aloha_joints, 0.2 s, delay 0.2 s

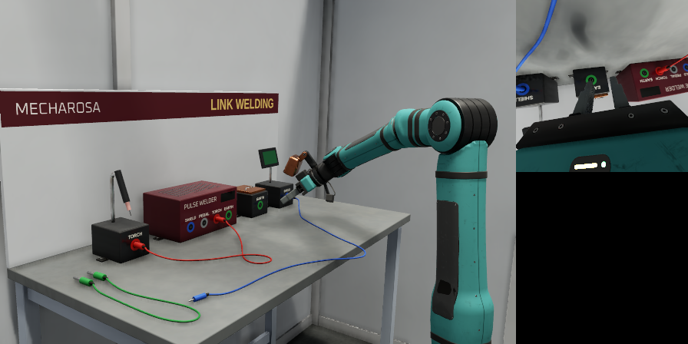R joints 25 1 110 57 47 -85, 748 -165 82, 69 36 -63, -46 89 0, 30. Base. Camera -324 1033 452, 70 -69 -17, -70 -71 2
[0.432, 0.019, 1.928, 0.990, 0.825, -1.482, 0.27, 0.000, 0.000, 0.000]

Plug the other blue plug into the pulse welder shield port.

[0.324, -0.081, 2.037, 0.998, 0.876, -1.541, 0.27, 0.000, 0.000, 0.000]
